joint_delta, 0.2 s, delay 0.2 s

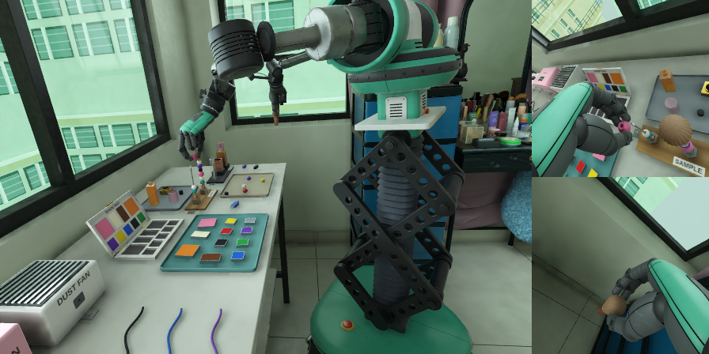R joints 96 35 -104 86 57 -92 114, 576 -223 207, 0 -2 -100, 50 -86 2, 26, tips 14 25 124, 23 66 126, 6 66 125, -10 43 56, -22 42 51. L joints 85 63 -99 107 -135 92 -57, 496 360 170, 9 1 -100, -31 -95 -4, 12, tips 15 -34 125, 24 -59 125, 7 -61 126, -10 -43 56, -22 -42 51. Torso joints 302. Base. Camera -242 971 414, 57 -75 -34, -81 -58 -8

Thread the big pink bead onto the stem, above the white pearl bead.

R500501500501500500500485t501511497i499494499m500495498r500500500l500500500 L493504496478489463473488t501489497i499504499m500506497r500501500l500500500
